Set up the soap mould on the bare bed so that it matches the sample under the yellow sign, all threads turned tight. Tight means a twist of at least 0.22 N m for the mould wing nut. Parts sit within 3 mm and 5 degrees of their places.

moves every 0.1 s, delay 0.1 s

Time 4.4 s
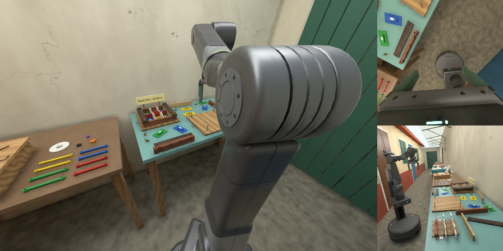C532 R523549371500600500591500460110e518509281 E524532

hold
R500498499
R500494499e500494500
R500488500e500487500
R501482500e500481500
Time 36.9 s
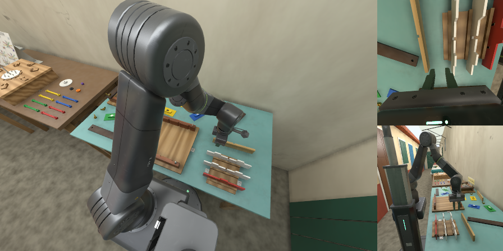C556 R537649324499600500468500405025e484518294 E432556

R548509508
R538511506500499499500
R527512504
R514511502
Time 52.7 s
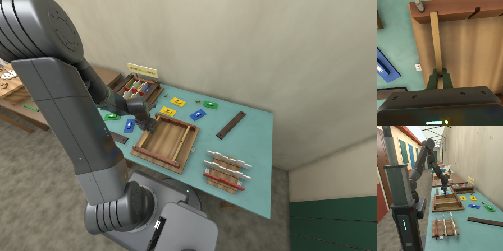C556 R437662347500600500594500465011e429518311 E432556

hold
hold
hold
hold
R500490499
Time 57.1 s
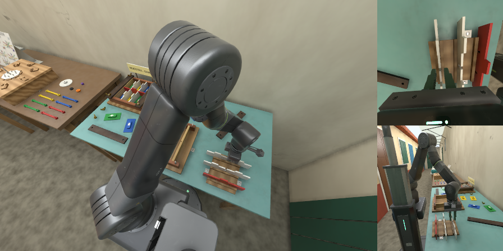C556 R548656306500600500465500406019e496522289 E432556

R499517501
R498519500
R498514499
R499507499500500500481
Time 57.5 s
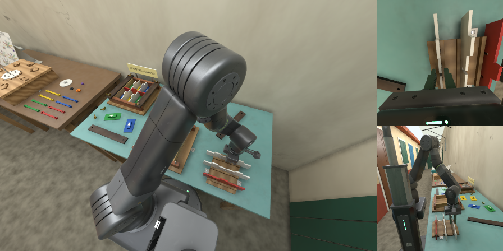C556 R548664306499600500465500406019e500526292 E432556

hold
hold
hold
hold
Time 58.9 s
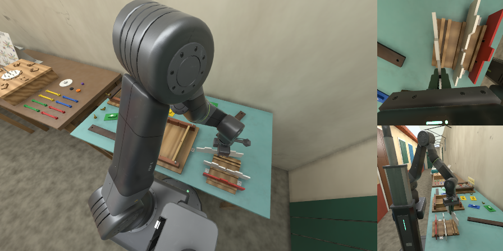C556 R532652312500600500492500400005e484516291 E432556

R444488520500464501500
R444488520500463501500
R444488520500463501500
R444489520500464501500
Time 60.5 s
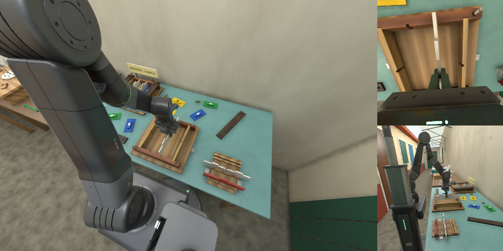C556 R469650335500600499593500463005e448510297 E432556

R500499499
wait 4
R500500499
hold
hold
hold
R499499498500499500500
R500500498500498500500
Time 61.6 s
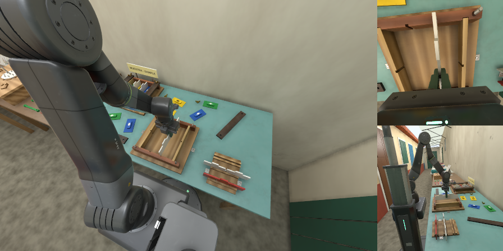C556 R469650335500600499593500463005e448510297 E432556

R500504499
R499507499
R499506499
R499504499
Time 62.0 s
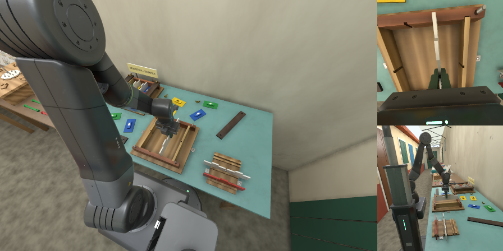C556 R469652335500600499594500465005e448511299 E432556

hold
hold
hold
R500508500
R500516500
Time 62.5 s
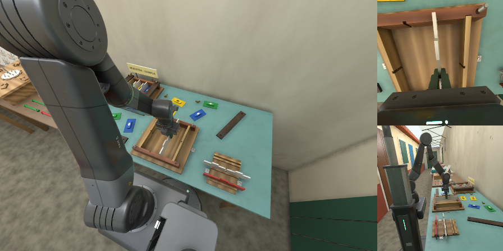C556 R469654335500600499594500465005e448511300 E432556

R500519500
R500517499501500500500
R500512499
R500506499500500500513
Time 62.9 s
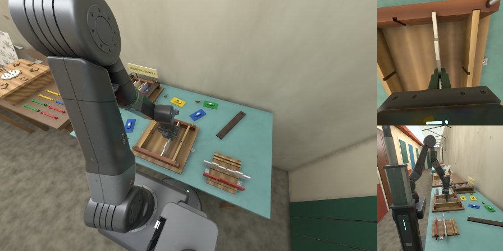C556 R469662335500600500594500465005e449516308 E432556

hold
R499500499
hold
hold
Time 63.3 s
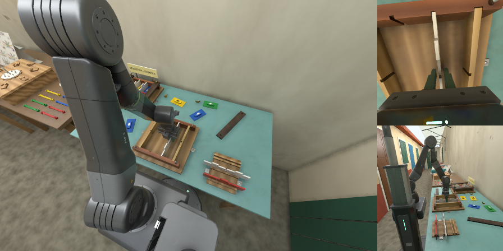C556 R469663335500600500594500465018e450517310 E432556

hold
R500491500
R501482499500501500500
R505471496500504500500
R511465492500509500500
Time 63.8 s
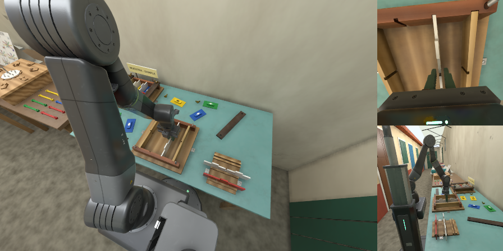C556 R470659335500600500593500464018e449514306 E432556

R527471483500516500500
R542481475500523500500
R549491470500529500500
R550497469500532499500
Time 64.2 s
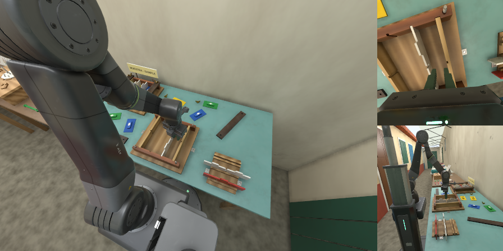C556 R481647328499600500582501443018e454508292 E432556

R551502469499534499500
R551503468499536499500
R551504468500537499500
R551504469500536499500
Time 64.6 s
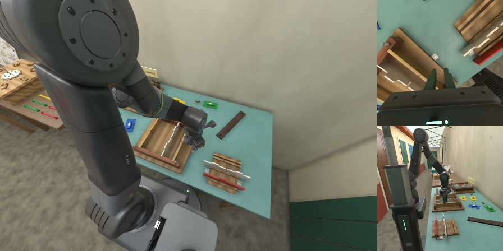C556 R504647315499600500544500410018e466508287 E432556

R551504469499535500500
R550505469499533499500
R547506471499527499500
R541507474500522499500
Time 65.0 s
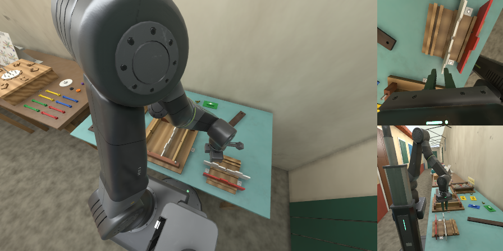C556 R526648302499600500492500400018e480511283 E432556

R533510479500516499500
R524512485499511499500
R513511492499506499500
R504510497
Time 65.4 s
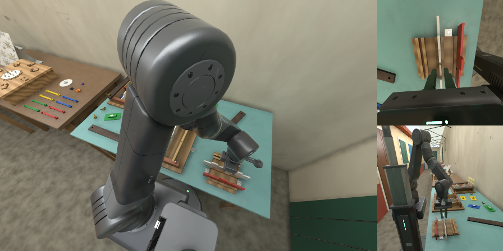C556 R541652293499600500466500406018e492516281 E432556

R500507499500501499500
R499503499
hold
R499500500
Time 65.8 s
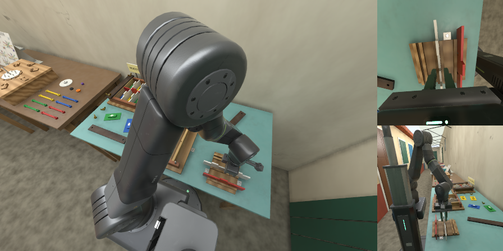C556 R543656292500600500464500407018e495518282 E432556

hold
hold
R498505500
R498512500
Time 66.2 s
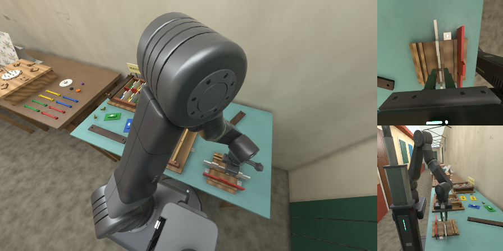C556 R543656292500600500464500407018e495518282 E432556

R499518500
R499519500
R498514499
R498507499500499500482
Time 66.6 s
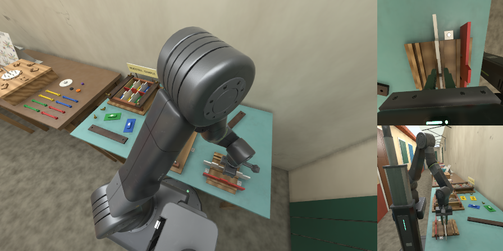C556 R543664292500600500464500407018e499523285 E432556

hold
hold
hold
R499498500
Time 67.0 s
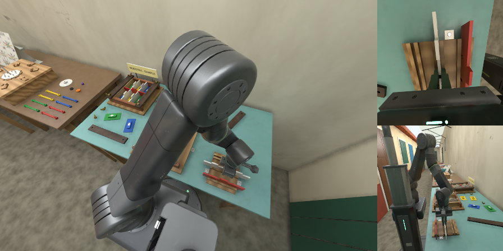C556 R542665292500600500465500406006e501524286 E432556

R499491500
R497482501
R486477506500496500500
R473475514500490500500
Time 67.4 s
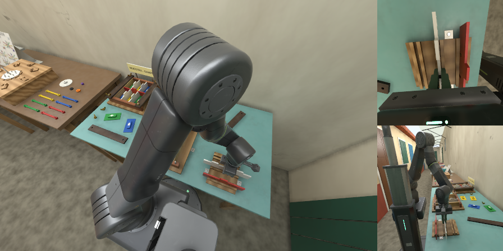C556 R541660293500600500466500406005e498521285 E432556

R460478522500484500500
R451484526500479500500
R447488528500475501500
R446489528500472501500
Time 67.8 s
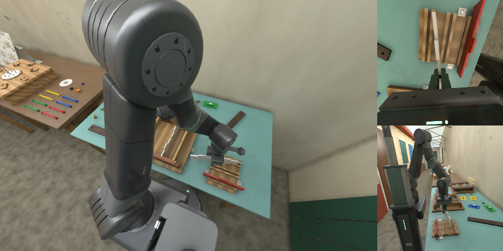C556 R523652303500600499492499400005e483513286 E432556

R446489529501470501500
R446490529501469501500
R446490529500468501500
R446490529500468501500
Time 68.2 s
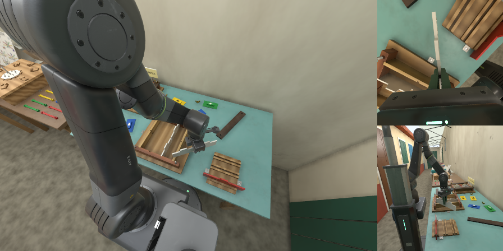C556 R500647315500600499537499407005e466508288 E432556

R446490529501468501500
R446490529501469501500
R446491529500472501500
R447492529500474501500
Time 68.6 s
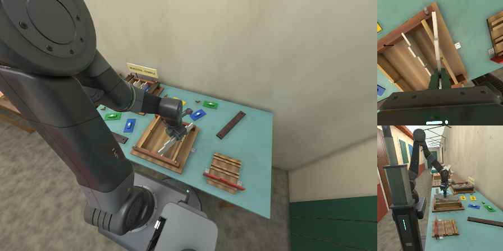C556 R477643328500600499576499435005e452506287 E432556

R450495528501478501500
R455500524501483501500
R468510517500489500500
R482518510500494500500
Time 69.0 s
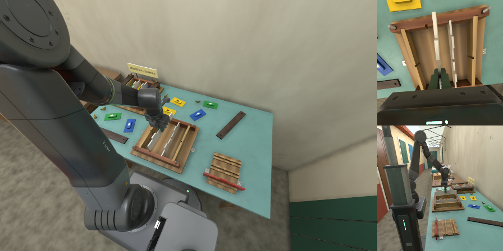C556 R457642339500600500592500460005e442506290 E432556

R493518504501497501500
R498513501
R500507499
R500504499
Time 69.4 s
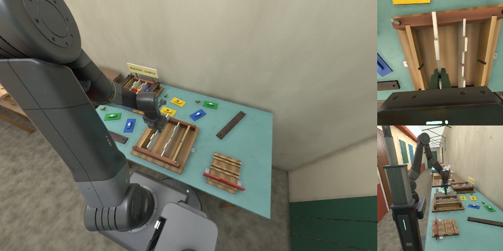C556 R453649341500600500593500464005e439510297 E432556

hold
hold
hold
R500500498500499500500
R500502498
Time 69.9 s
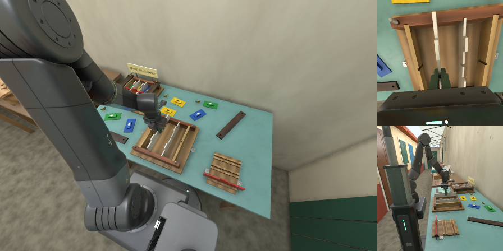C556 R454650341500600500593500464005e440510299 E432556

R500505499
R499507499
R499506499
R500503499
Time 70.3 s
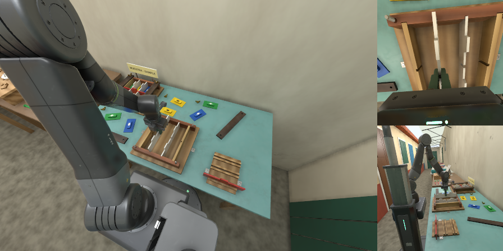C556 R454653341500600500593500464005e439511301 E432556

R500501499
hold
hold
R500507499
R500516499
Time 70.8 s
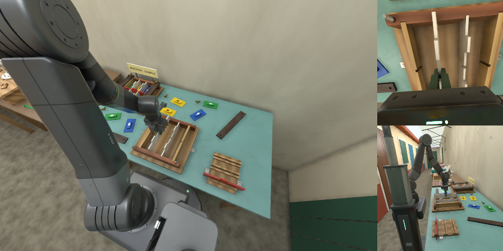C556 R454653341500600500593500464005e439512302 E432556

R500519500
R500517499
R499511499
R499506499500500500513
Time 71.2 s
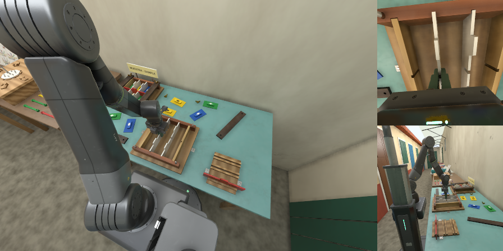C556 R454661340500600500593500464005e439516309 E432556

R500502499
hold
hold
hold
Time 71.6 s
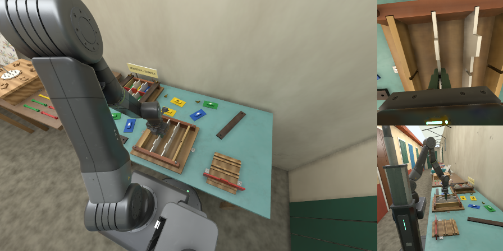C556 R454663341500600500593500464005e439518311 E432556

hold
hold
hold
R500491499
R500480499
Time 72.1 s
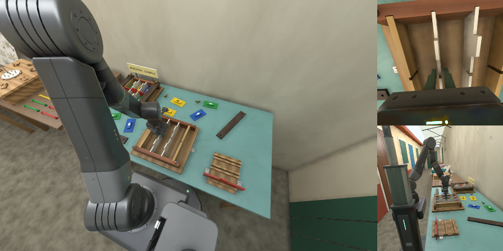C556 R454662340500600499593500464018e439518311 E432556

R504467496500504500500
R510460491500508500500
R525463480500514500500
R539473470500520500500
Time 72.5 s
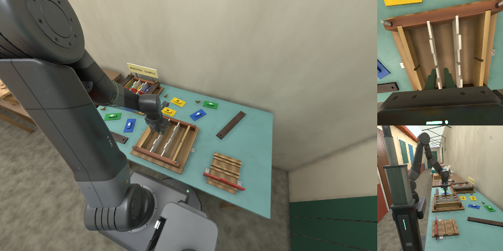C556 R457648338500600500590500456018e441510298 E432556

R547485464500524500500
R549495462499526499500
R549500461499528499500
R550502461500530499500
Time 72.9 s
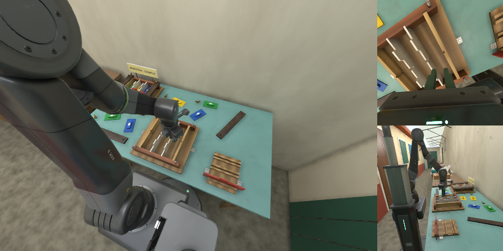C556 R478642323499600500568501426018e450504284 E432556

R550503460500531499500
R550503460499531499500
R550503461499531499500
R550503461499530499500
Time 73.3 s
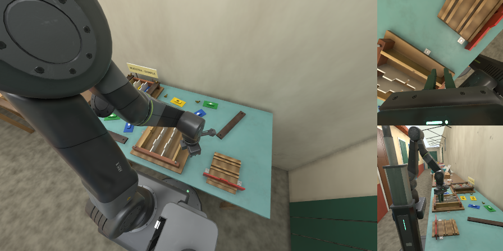C556 R500643306499600500527501404018e460504279 E432556

R550504461499529499500
R550504462499527499500
R547505463499523499500
R543507466499519499500
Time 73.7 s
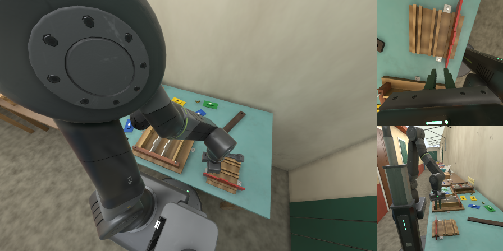C556 R522645290499600500485500401018e474507276 E432556

R535509472499515499500
R526511478500510499500
R515512487500506499500
R506511495
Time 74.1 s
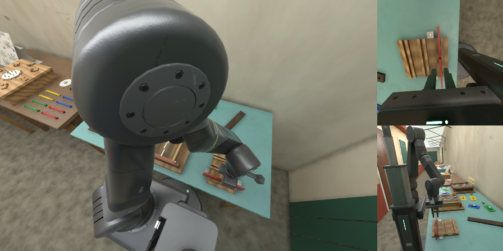C556 R536649279499600501466500406018e486511273 E432556

R500508499
R499504500
hold
R499500499
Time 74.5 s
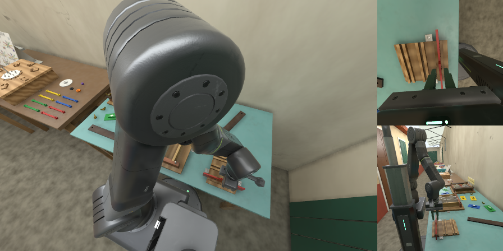C556 R538652278500600500465500407018e490513274 E432556

hold
hold
R498505500
R498511500
R499515500
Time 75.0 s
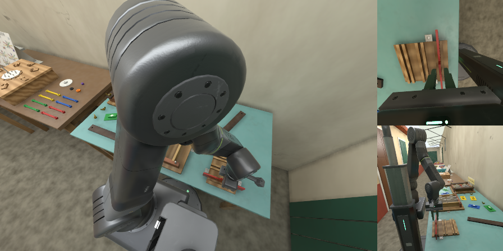C556 R537653278500600500465500406018e491514274 E432556

R499515500
R499515499
R499514499
R499511500
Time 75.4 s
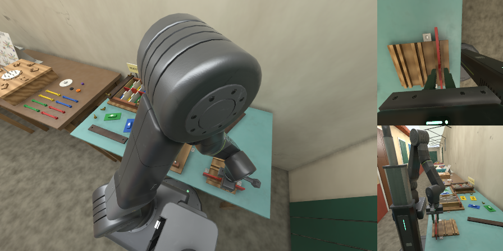C556 R537660278500600500465500406018e497518277 E432556

R499506500500500500482
hold
hold
hold
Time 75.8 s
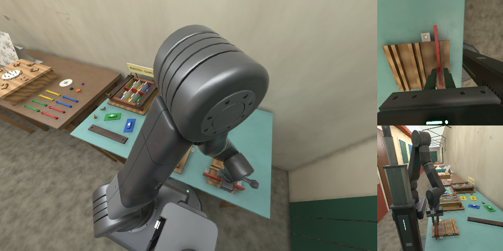C556 R537663278499600500465500406012e499520278 E432556

hold
hold
R499498500
R499491500
R497483501
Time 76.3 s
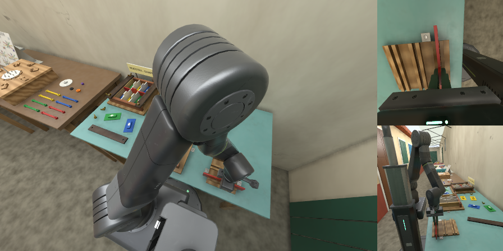C556 R537662278499600500465500407005e499520278 E432556

R490475506
R481470514
R468473524
R458480531
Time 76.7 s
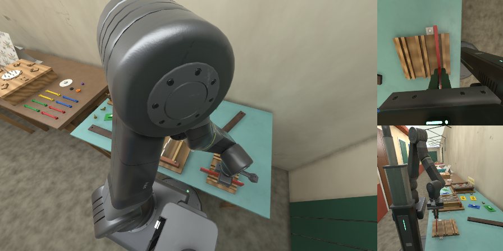C556 R532651283500600500464500407005e489513276 E432556

R454486535
R453490536
R453492537
R453492537
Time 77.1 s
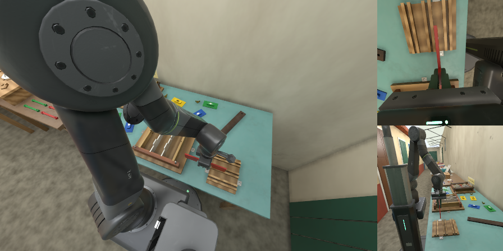C556 R512646298500600500465500407005e472507279 E432556

R452491536
R452491536
R452492537
R452493537
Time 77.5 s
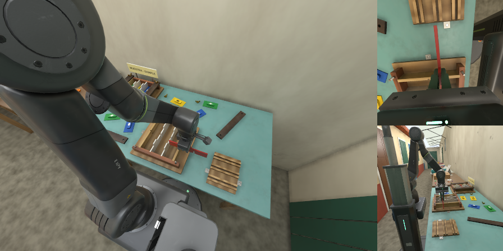C556 R491642314500600500465500407005e458504281 E432556

R453493537
R453494537
R456497534
R461502530
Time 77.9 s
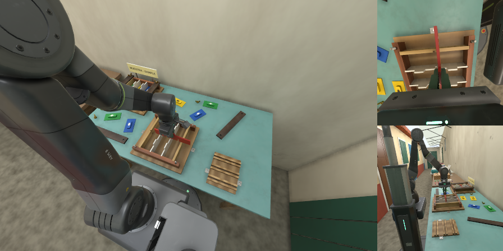C556 R471639330500600500465500406005e448504283 E432556

R474511520
R486520510
R495519504
R499512501
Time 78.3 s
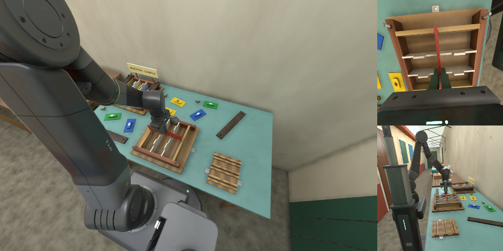C556 R461645338500600500465500407005e444507292 E432556

R500506499
R499504499
hold
hold
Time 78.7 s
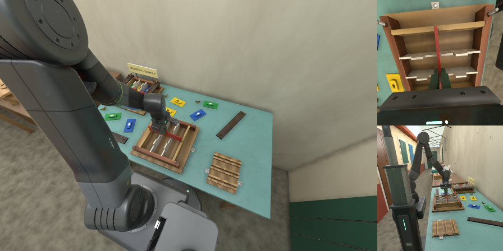C556 R461648338499600500464500407005e444509296 E432556

hold
R501497499
hold
R500501499
R500506499
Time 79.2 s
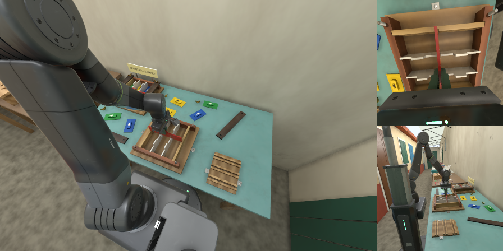C556 R462648338499600500465500406005e444509295 E432556

R500506499
R500504500
hold
R499500499
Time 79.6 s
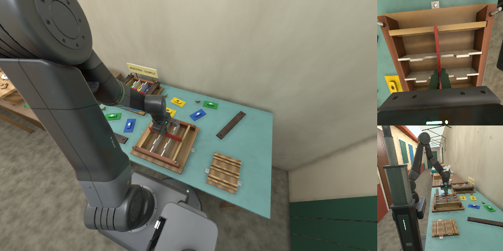C556 R462650338499600500465500407005e444510298 E432556

hold
hold
R500507499
R500516499
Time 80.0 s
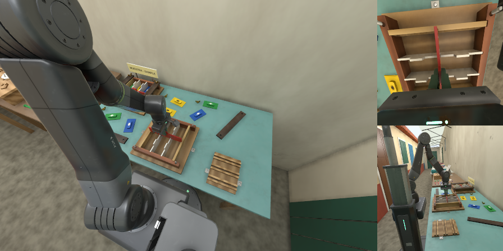C556 R462650338500600500465500407005e444510298 E432556

R500519499
R499517499
R499512499
R500506499
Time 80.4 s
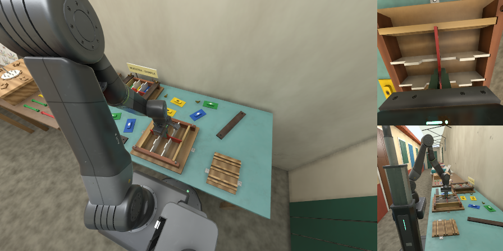C556 R462658338499600500465500407005e444514306 E432556

R500502499
hold
R499501499500501500500
hold
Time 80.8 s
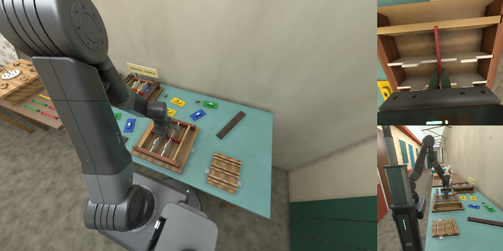C556 R462659338500600500464500407005e444515307 E432556

hold
R500501499500500500513
hold
hold
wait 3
